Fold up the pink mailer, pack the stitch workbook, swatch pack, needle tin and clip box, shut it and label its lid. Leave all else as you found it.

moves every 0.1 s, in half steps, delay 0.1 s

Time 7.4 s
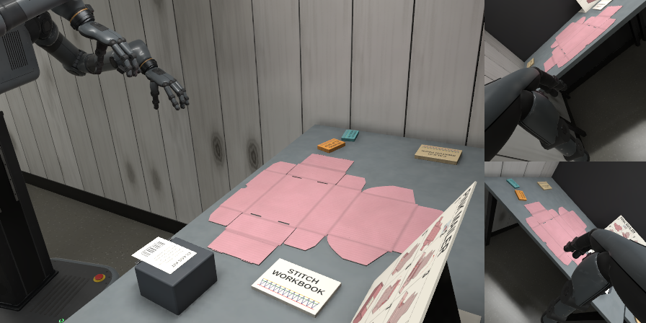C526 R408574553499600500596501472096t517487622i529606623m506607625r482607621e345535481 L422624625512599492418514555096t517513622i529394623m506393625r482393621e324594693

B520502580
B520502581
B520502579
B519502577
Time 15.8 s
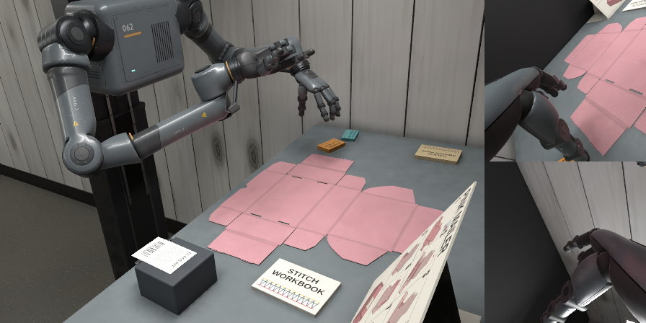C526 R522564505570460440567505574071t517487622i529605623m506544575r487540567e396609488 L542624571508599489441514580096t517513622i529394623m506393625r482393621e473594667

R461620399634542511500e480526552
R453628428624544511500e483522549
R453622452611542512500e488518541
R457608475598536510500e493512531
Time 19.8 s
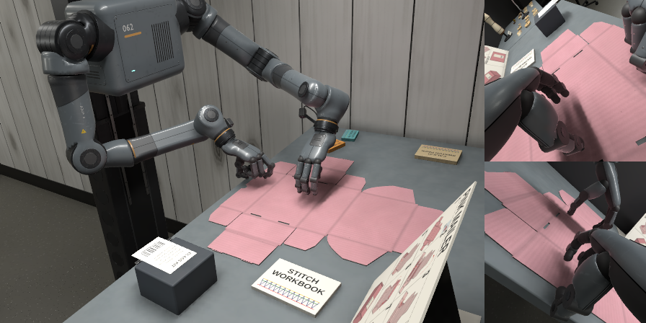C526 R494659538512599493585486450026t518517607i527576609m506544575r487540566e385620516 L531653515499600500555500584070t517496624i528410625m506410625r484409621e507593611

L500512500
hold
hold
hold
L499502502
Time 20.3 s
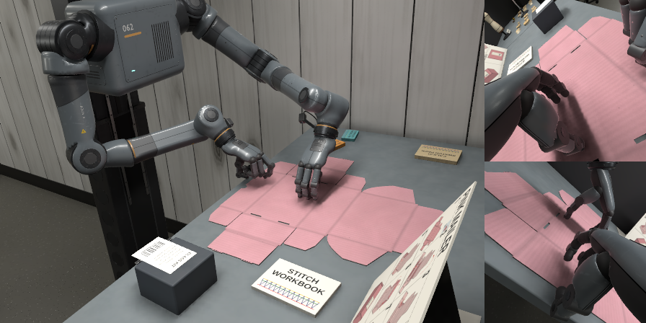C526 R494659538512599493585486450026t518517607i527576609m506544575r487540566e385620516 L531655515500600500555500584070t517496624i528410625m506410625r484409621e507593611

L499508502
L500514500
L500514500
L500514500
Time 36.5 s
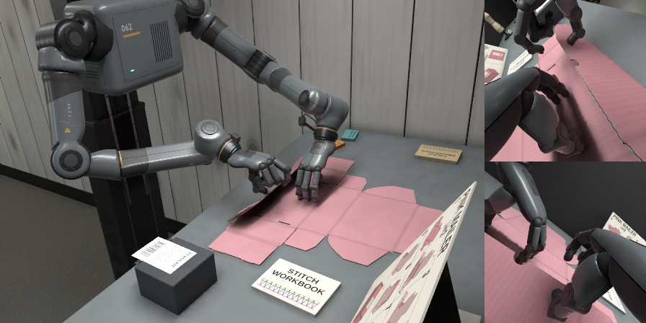C526 R504645499536590477576457451031t520512613i527576609m506544575r487540566e382615498 L531657515500600499555501584069t516497623i527410625m506412624r484409621e506594610

R450482529t499501498e456496503 L492500511
R448486529t498502497e454496507 L481486516t501499500
R441476517500502503500t498503497e452492503 L464480526t500501500m500499500
R440464502504500508500t498503497 L450486536t500501500
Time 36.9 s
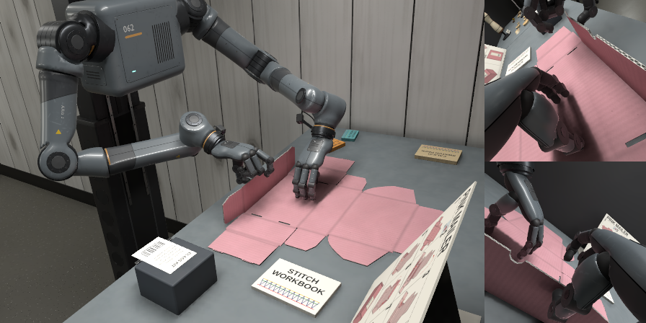C526 R492641503536590477575457450029t519514610i527576609m506544575r487540566e371614499 L527654518500600500555500584069t517496624i527410625m506410625r484409621e506595616

R438468481508500516500 L440498543503500500500
R440480463514500522500 L440504541
R454490465512500521500t500501499 L453514533
R468494475508500516500 L467522523
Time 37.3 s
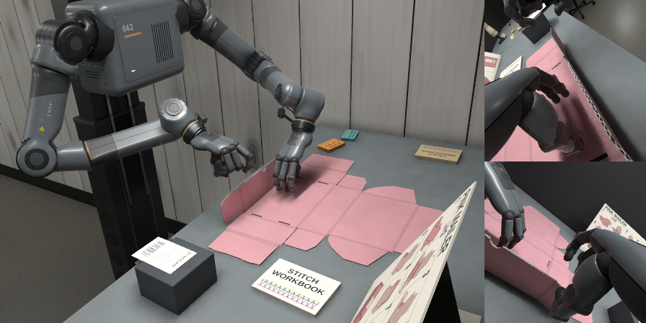C526 R480635498524596485580472447027t517516608i527576609m506544575r487540566e363610495 L515654526500600501554499584070t517496624i527410625m506410625r483409621e502597628

R483500486506500509500 L482524512
R495502494 L497518505
L500514503
hold
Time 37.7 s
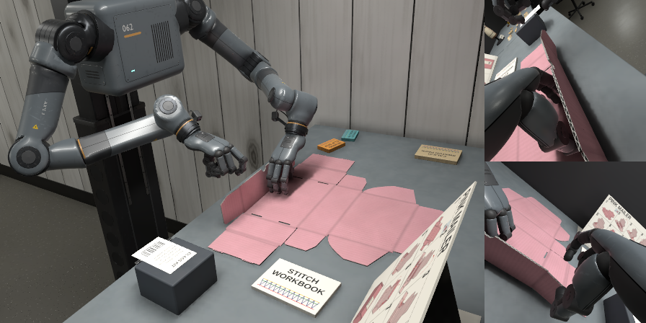C526 R477635496520597487581476447027t518517608i527576609m506544575r487540566e361608493 L513656528500600500555500584069t517496624i527410625m506410624r484409621e500598630

hold
Li500500499m500499501
hold
R499500502e499496494
hold
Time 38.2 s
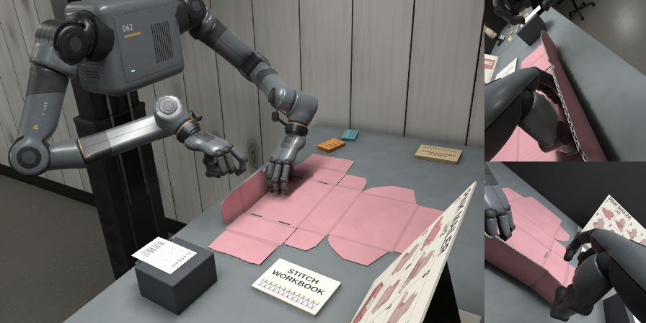C526 R477635496520597487581476447027t518517608i527576609m506544575r487540566e362609493 L513657528500600499555501584069t517496624i527410624m506410624r484409621e500598630

R500500500
Li500500501
Lm500498502
hold
L500516503
L500522503
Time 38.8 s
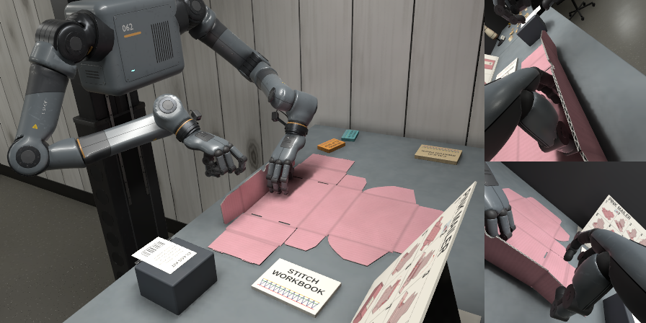C526 R477635497520597487581476447027t518517608i527576609m506544575r487540566e361608493 L513656528500600499555501584069t517497624i527410625m506411624r484409621e500598630

L500526503m500497501
L502530504
L502530504
L502532504m500496501
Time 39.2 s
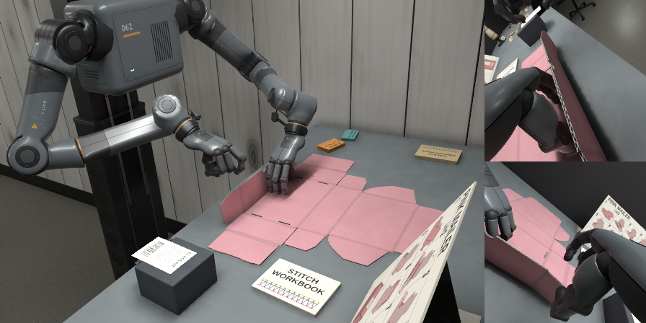C526 R476635497520597487581476447027t518517608i527576609m506544575r487540566e361608493 L513657528500600499555501584070t517497623i527411625m506411624r484409621e500598629

Lm500495501
Li500499499
hold
Lm500494502
Lt500498500
hold
Lm500493502
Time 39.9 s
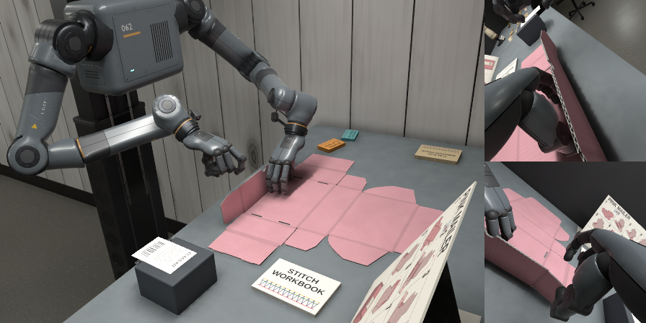C526 R476635497520597487581476447027t518517608i527576609m506544575r487540566e361608493 L513657527500600499555501584070t517498623i528410624m506411624r484409621e500598629

Rt500499502i500502503m500500502 Li500499501
Rt499494509i501509511m500502515r500499508 Lm500492503
Rt499484515i501520515m500516536r500503529 Lt500497501
Rt500476513i502525511m500547546r498531551
Rt500477505i501516504m500559533r496558546 Lm500492502
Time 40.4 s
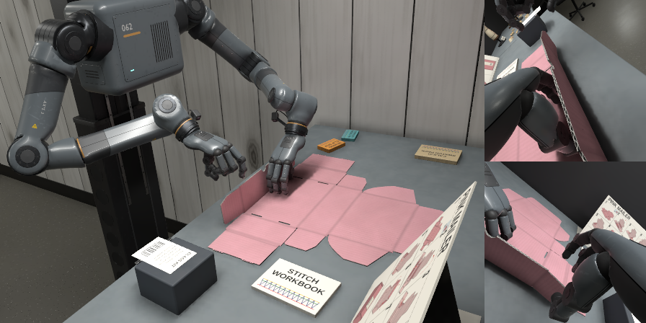C526 R476635497520597487581476447059t516502622i528597624m506558611r487543596e361608493 L513657528500600498555501584070t517497624i528409625m506411624r484409621e500598629

Rm500542514r495558526 Lm500491502
Ri500503499m500524501r497534506 Li500501500
Rr499516498
Rm500506500r499509498 Lm500490502
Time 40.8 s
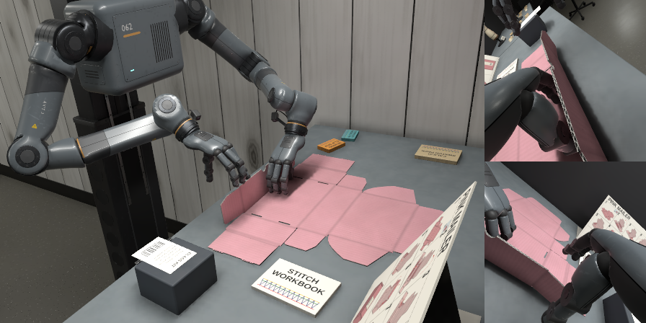C526 R476635497520597487581476447096t517488622i529602625m506603625r483599623e361608493 L513656528500600498555501584070t517497624i528410625m506411624r484409621e500598629

hold
R502504497t500509502i500498501m500498500r500499499
R491506499i499492501m500491500r500496500 Lm500489502
R477508501500500503500t500510502i500498501m500499500r500495500 Li500501499
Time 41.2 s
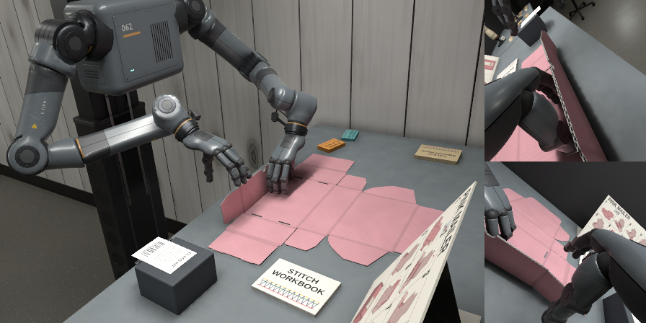C526 R475635497520597487581476447093t517494623i529603624m506604625r482603621e360608493 L513656528500600499555501584070t517497624i528410625m506411624r484409621e500598629

R458516505502500504500t501521502i499492503m500495501r500495500
R442526506504500505500t500503500i500496500m500497500
R451540504m500496500r500495500 Lm500488502
R473552500t500494499m500497499r500495500 Li500499501
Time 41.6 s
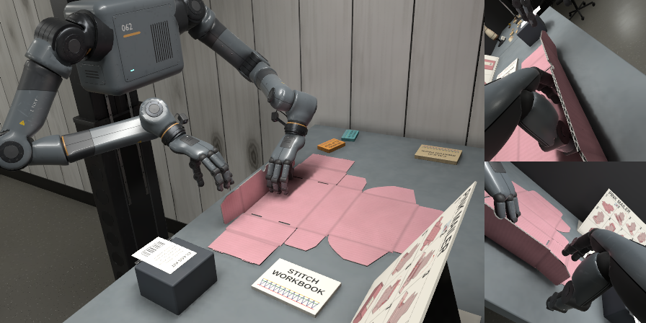C526 R465638499518598488582479447076t517505625i528596626m506599625r483599621e352604495 L513656528500600499555501584069t517497624i527411624m506411624r484409621e500598630

R496554488i500498499m500496499r500495500e490494500
R517544473502500501500t500502500i500496500m500495500r500495500e511500488 Lt501498500
R535526461t500503500i500495500m500495500r500496500e527506482
R548510456t500504500i499495500m500495500r500495500e539512479
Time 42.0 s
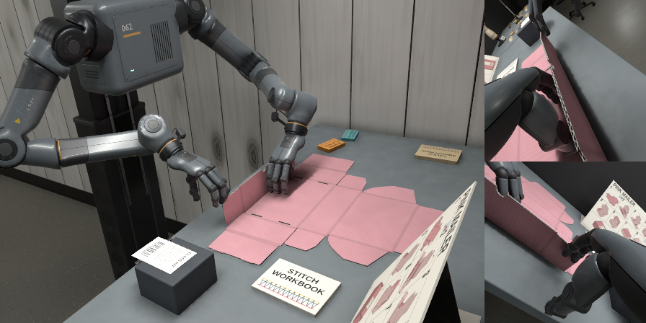C526 R466648495518598489582479447075t517502624i528593625m506594624r483592621e350603494 L513656528500600498555501584070t517496624i528410625m506411625r484409621e500598630

R561504462t500504500i500495500m500495500e554518479 Lm500487502
R570502476t500504500i500498500m500499500r500495500e564522486 Lt500498500
R573500497t501517499i499492500m500495500 Lm500487501
R570500515t501526498i499488500m500492500r500497500
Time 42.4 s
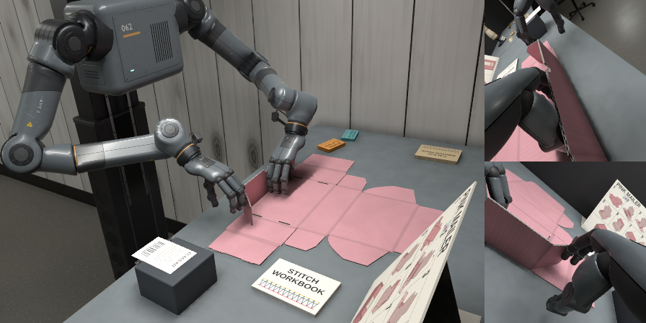C526 R479649490517598489582479446062t517509624i527586625m506590624r484586621e363608491 L513656528500600498555501584070t517496624i528410625m506411625r484409621e500598630

R560500530t502534494i499481498m500487499 Li500500499
R546502539t499493500i500502500m500499500r500498500 Lm500487501
R531502536t499486501i500505500m500497500r501494500
R523500531i501507501m500497501r501492500
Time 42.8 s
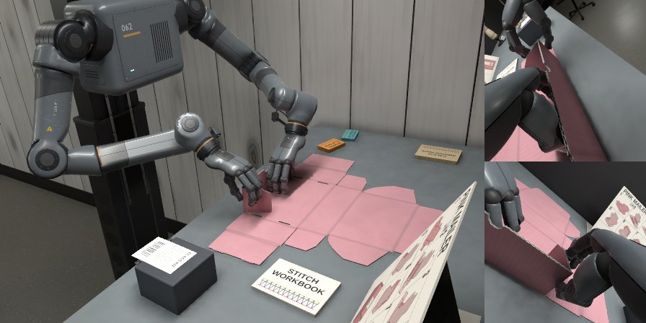C526 R488648498517598489582479446044t516520623i526578625m506582624r484584621e373612495 L513657528500600499555501584069t517496623i528410624m506410624r484409621e500598630

R515500518t501493501i500504500m500498500r500496500 Lt500499500
R509502511t500500501i500501500m500499500e510502500 Li500500501
R506502509502500501500t500503500i500499500m500499500r500496500
R505502506t500512499i499493500m500497500r501494500
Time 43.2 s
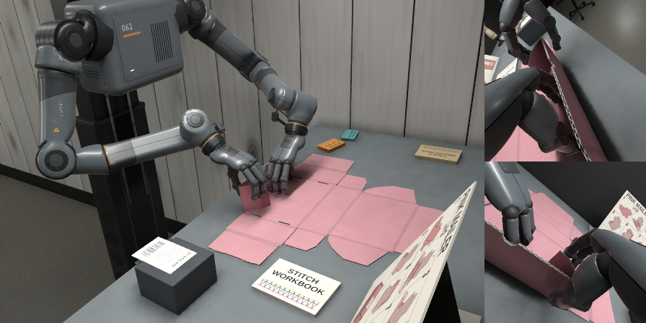C526 R490648501517598488582479446049t517514624i527581625m506579624r485579621e375613496 L513657528500600499555501584070t517496623i528410625m506410624r484409621e500598630

R508502506t501523496i499487498m500493499 Lm500487502
R508502506t502527493i499484497m500492498
R507502505t503530490i499483496m500491498
R506500502t503518494i499489498m500496499 Lt501500501
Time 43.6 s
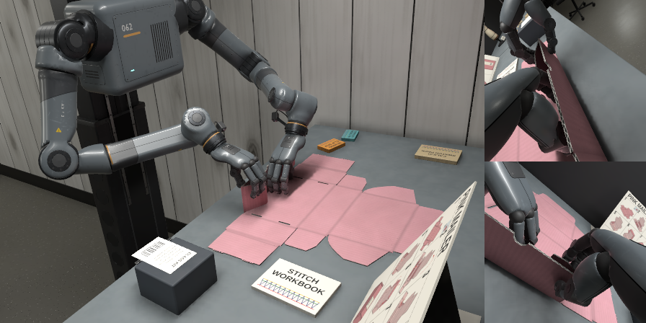C526 R491648503517598489582480446016t517535620i525565623m506570623r485573621e377614497 L513657528500600498555501584070t517496623i528410625m506410624r484409621e500598630

R508498499t503518494i499488497m500491499r500498500
R510496500t504518493i499490498m500491499r501493500 Li500501499
R510498500t504520491i499491497r501492500 Lt500501500
R512498501t504521491i499489497m500494499r501491500
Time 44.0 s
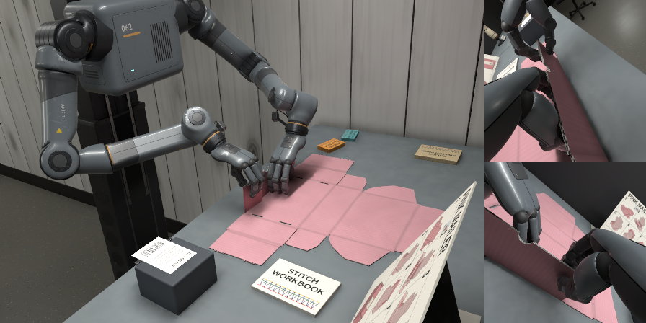C526 R491648504517598489582480446004t516539620i525560622m506561622r486568621e377614497 L513656528500600499554501584068t517496624i527411624m506410625r484409621e500598629

R513498502t504519492i499490497 Li500499500
R512496504t504518493m500497500r501494500
Rt505515495i499492498r500495500 Li500498500m500486501
R512498504t504511497i500494499m500500501
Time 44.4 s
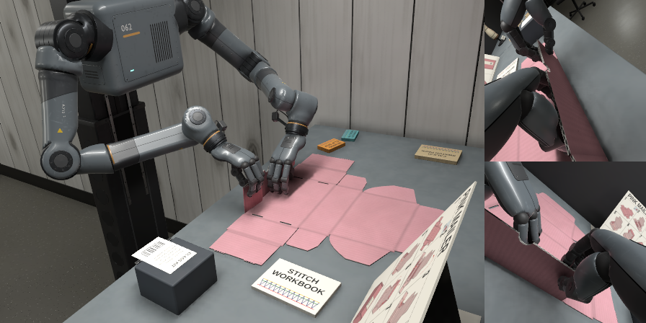C526 R491647504517598489582480446003t515539621i525559623m506559622r486561621e377614497 L513656528500600499554501584069t517496624i527411625m506410625r484409621e500598629

Rt504505499i500498500m500501501 Lt499501499
Rt504502500i500499500m500502501 Li500498500
Rt504500500i500501500m500503501
Rt502499500i500502500m500503501 Lt499502500
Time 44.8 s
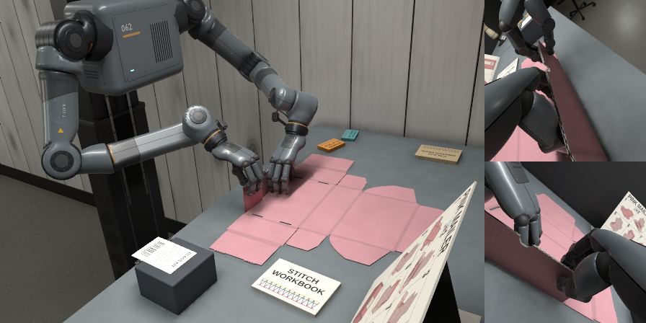C526 R492647505517598489582480446007t516536622i525560624m506560623r486558621e378614497 L513657528500600498554502584070t517496623i528409625m506410624r484409621e500598630

Rt501499500i500502500 L499532502507502500500
Rt500498501i500502501m500502501
Rt500500501m500500501r500499500
Rt500501500i500499500 Li500501500
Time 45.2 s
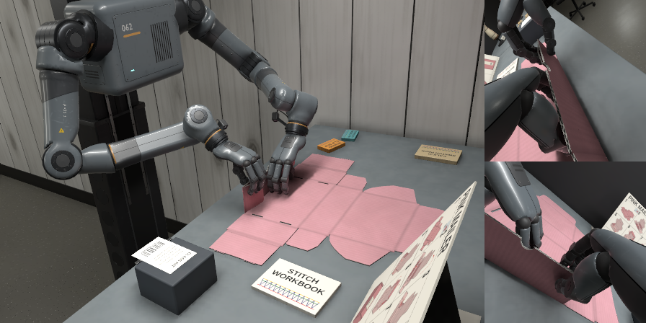C526 R492647505517598489582479446013t516533623i525563625m506563624r486558621e378614497 L513657528500600498555501584070t517496623i528409625m506410624r484409621e500598629

R503504495t500501500m500499500
Rr500499500 Lt498503501m500486502
hold
hold
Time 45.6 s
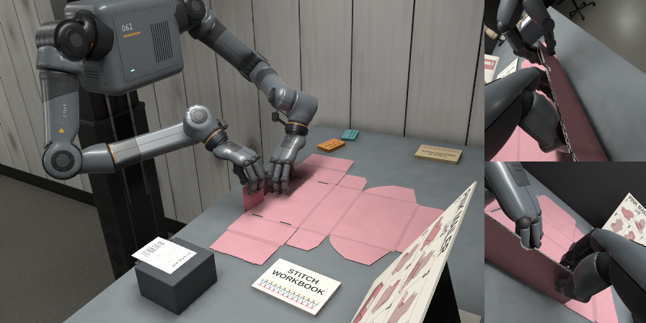C526 R492647505517598489582479446012t517533623i525562624m506562625r487557621e378614497 L513656528500600499554501584069t517496624i528410624m506410625r484409621e500598629

hold
R506506495
Lt498504499
hold
Lm500485501
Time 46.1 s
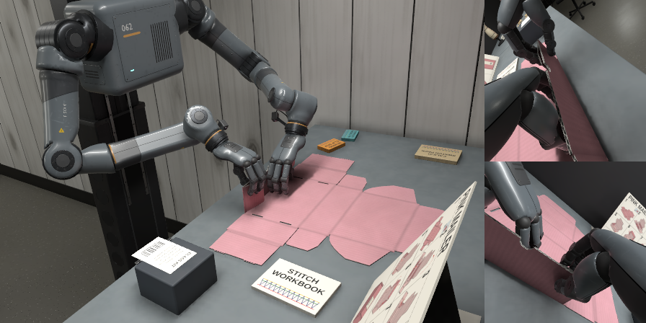C526 R492647505517598489582479446012t517533623i525562624m506562625r487557621e378614497 L513656528500600499554501584069t517496625i528410624m506410625r484409621e500598629

Lt498503499
Rt500501500
Rt500501500i500499500
R506504495t500499500i500501500m500501500r500501500
R507504493t500498500i500502500m500502500r500502500 Lt498502499
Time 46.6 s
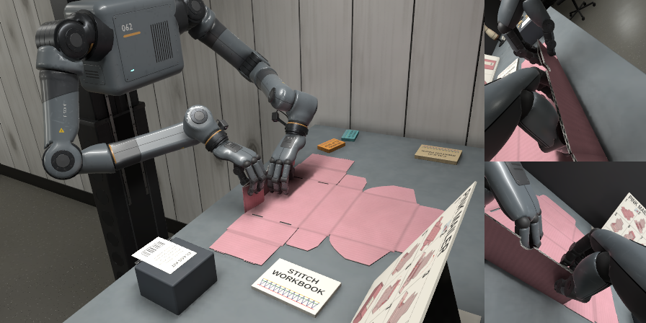C526 R492647504517598489582479446013t516532624i525562624m506562625r487557621e378614497 L513657528500600498555501584071t517497623i528410624m506410625r484409621e500598629

R507504493500500500500t500500499i500501500m500501500r500501500
R505502493498500499500t500500499i500501500m500501500r500501500 Li500501501m500485501
R505498493496500495500t500497500i500504500m500504500r500504500 Lm500485501
R503488495492500487500t500494500i501507500m500506500r499510500 Lt499501500
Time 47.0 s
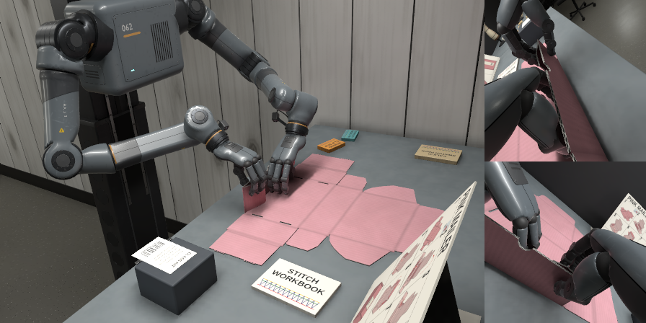C526 R493646504519597487581477447019t517528623i525565625m506564625r486559621e378614497 L513657528500600498554502584071t516498623i527410625m506410624r484409621e500598630

R501474498488500482500t500494500i501508500r499510500 Lm500485501
R498460499490500483500t500495500r499508500 Lt499501501
R500454493494498488500t500498500i500501500 L498530503i500501500
R504454481497492498500t500501500i500497500e495486472 L498524503t499501501
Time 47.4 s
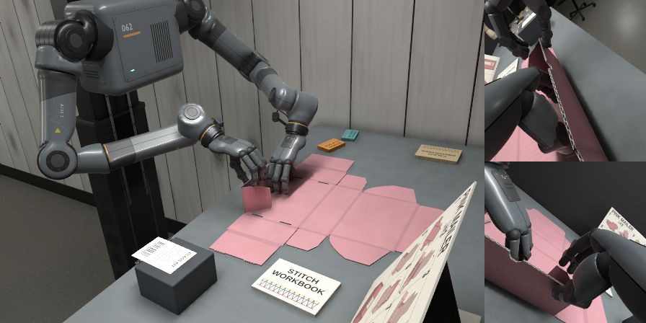C526 R493638503531593480578464449032t516522624i526573625m506569625r485569621e374614497 L513656528500600498554501584071t516497624i528410625m506409625r484409621e500598630

R504466466501484506500e498476454 L499514502i500501499
R503480451505474511500e490464437 L497496500
R503490441505468513500 L498482496t501501500i500498500m500485501r500498500
R500494437504466512500 L506476492i500497500m500498500
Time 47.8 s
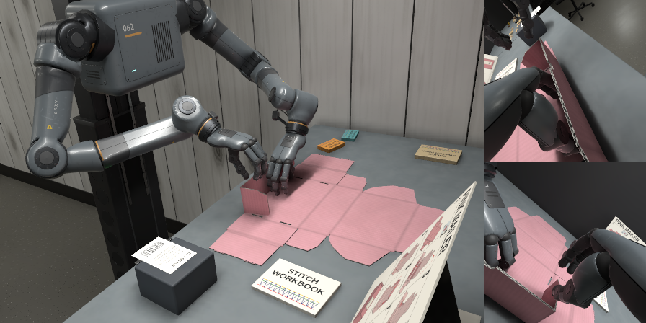C526 R493633496528595486587469461029t517524623i526569625m506569625r485570621e373609488 L513656528499600500555500584078t515498624i527411624m506396626r484409621e501598630

R500494437504466512500 L511480491t501503499i500495500m500507499r500496500
R502494438505464513500 L514492490t501503500m500510499
R503496443505468513500 L515498486t500505500i501495500m500505499r500495500
R502498452503476510500 L513502485m500501500
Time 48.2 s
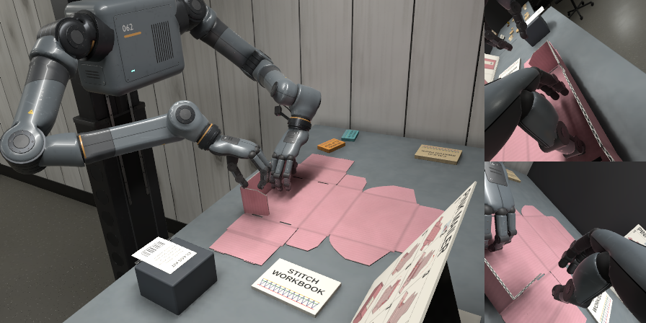C526 R493632481519598496597480487029t517524623i526569625m506569625r485570621e372591468 L516652525500600501555499583081t517502624i528405625m506403625r483405621e503597627

R500500468503484507500 L513500485t500504500i500495500m500498500r500495500
R500500486 L515500486t500503500m500497500
R500500497502498501500 L515500486500500500500t500504499i500496500m500496500r500495500
R500500500500498500500 L515500486t500503499i500497500m500496500
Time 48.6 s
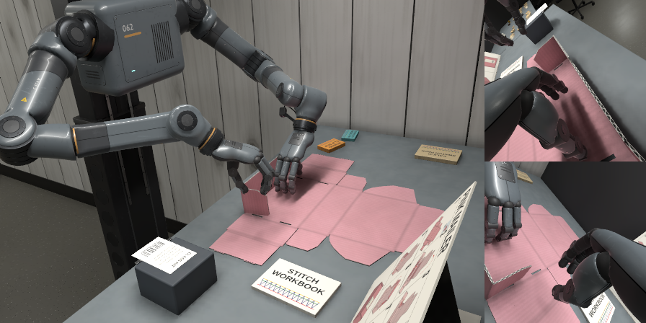C526 R493631477517599499598483494029t517524623i526569625m506569625r485570621e373585464 L519652522500600502555499583089t516506624i528400625m506400625r483400621e504596624

L514502488t501504499i500496500m500496500r500496500
L515500486t501504499i500497499m500496500r500496500
L514504488r500498500
L510514490502500501500t500503499i500497499m500497500r500497500
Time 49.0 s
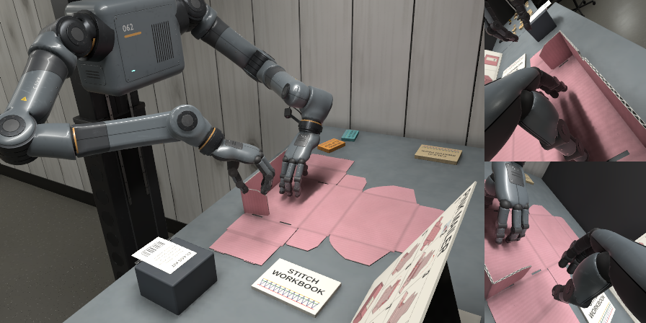C526 R493631476517599499598483495029t517524623i526569625m506569625r485570621e373585464 L522653519500600502555499583096t517511622i529399625m506395625r482395621e505595618

L506520495
L504520498
L501516498
hold
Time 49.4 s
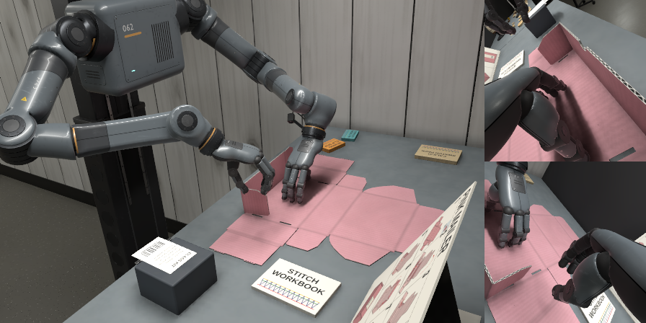C526 R493631477517599499598483495029t517524623i526569625m506569625r485570621e373585464 L523656518499600502555499583096t517513622i529394623m506394625r482393621e505596616

hold
Lm500499500
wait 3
R499498502 Lm500498500
R496498502
